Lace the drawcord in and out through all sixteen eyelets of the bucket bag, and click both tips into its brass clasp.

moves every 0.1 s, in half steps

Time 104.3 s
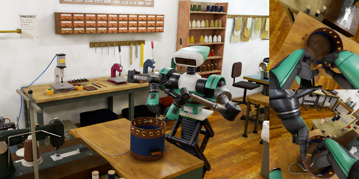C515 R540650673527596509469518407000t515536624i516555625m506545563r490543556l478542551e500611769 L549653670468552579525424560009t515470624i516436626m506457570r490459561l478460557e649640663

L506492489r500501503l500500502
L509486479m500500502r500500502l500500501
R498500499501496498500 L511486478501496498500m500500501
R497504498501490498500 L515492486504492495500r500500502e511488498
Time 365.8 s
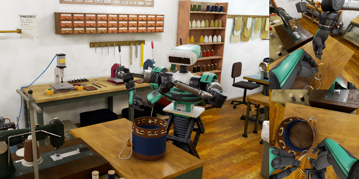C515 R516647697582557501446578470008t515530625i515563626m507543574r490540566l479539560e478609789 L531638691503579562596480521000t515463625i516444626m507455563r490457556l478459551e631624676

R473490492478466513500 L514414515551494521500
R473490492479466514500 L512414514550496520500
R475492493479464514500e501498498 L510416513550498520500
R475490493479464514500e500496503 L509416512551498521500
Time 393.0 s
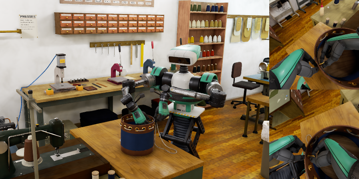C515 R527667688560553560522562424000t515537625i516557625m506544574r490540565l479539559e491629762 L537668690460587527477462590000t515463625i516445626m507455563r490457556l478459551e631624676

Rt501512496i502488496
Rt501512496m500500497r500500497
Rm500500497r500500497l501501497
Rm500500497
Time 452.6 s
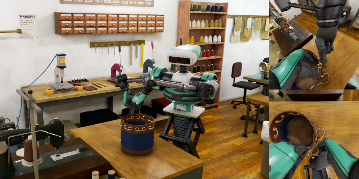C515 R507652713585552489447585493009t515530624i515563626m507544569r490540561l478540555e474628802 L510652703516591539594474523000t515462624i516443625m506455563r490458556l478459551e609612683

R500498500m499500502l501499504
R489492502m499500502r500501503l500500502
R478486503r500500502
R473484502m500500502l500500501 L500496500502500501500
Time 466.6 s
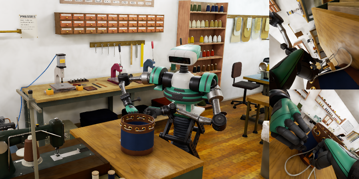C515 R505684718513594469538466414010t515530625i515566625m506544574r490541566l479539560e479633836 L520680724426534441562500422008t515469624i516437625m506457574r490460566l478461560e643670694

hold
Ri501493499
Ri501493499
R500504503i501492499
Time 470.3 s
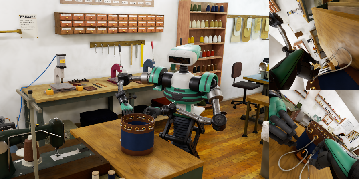C515 R497679717513594470538467413008t515530625i515563625m506544574r490541566l479539560e479631835 L520680724426534441562500422008t515469624i516437625m506457574r490460566l478461560e643670694

hold
hold
R497484510t500495500i500506501 L505490514t500506500i500495500
R496468522t500489500i500511501 L509478527t500511500i500489500
R495454534t500485500i500516500 L514468541t500516500i500484500
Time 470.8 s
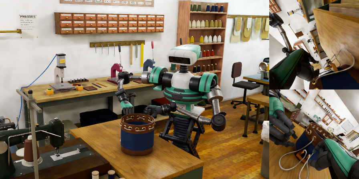C515 R496675720513594470538467413018t515524625i515570626m506544574r490541566l479539560e480629837 L521677727426534441562500422018t515476624i516430625m506457574r490460566l478461560e642671694

R493448540 L517464548t500512500i499488500
R491444541 L515462549
R490446540 L515462546
R492454534 L514466541
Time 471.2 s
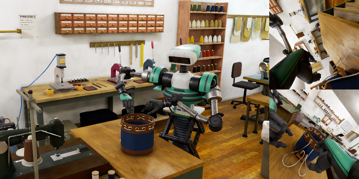C515 R494663729513594470538467413032t515515625i515579625m506544574r490541566l479539560e483620845 L524669737426534441562500422032t515486624i515421625m506457574r490460566l478461560e638673696

R495464526 L511474531
R498480516 L507486518
R499492504
hold
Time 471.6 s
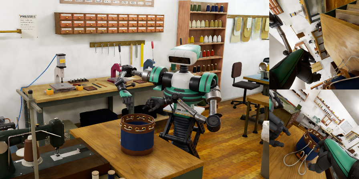C515 R494660732513594470538467413032t515515625i515580625m506544574r490541566l479539560e486617849 L525666741426534441562500422032t515486624i515421625m506457574r490460566l478461560e635674697

hold
hold
hold
hold
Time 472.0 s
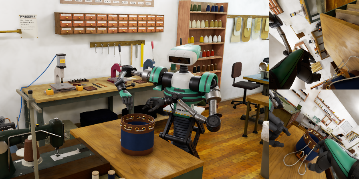C515 R494660732513594470538467413032t515515625i515580625m506544574r490541566l478539560e485617849 L525666741426534441562500422032t515486624i515421625m506457574r490460566l478461560e635674697

hold
hold
hold
hold
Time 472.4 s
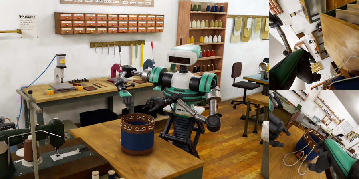C515 R494660732513594470538467413032t515515625i515580625m506544574r490541566l478539560e485617849 L525666741426534441562500422032t515486624i515421625m506457574r490460566l478461560e635674697

done
